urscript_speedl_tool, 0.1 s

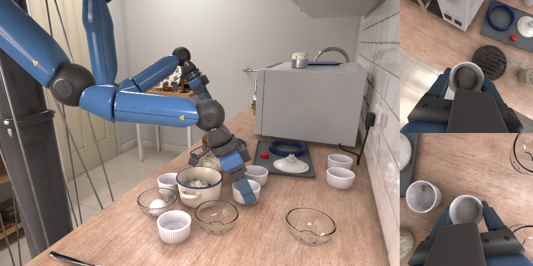R 113 361 628, 43 90 3, 7 0 -100, 70. L 36 239 1121, 50 86 -5, -12 1 -99, 71. Base. Camera 391, -1 31 95, 100 2 0

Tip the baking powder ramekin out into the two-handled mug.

speedl(in_tool([-0.009, -0.003, 0.010, 0.01, -0.01, 0.04]), a=5) # right
rq_move(0) # right
speedl(in_tool([0.000, 0.000, 0.000, 0.00, 0.00, 0.00]), a=5) # left
rq_move(89) # left
set_base([0.000, 0.000, 0.00])
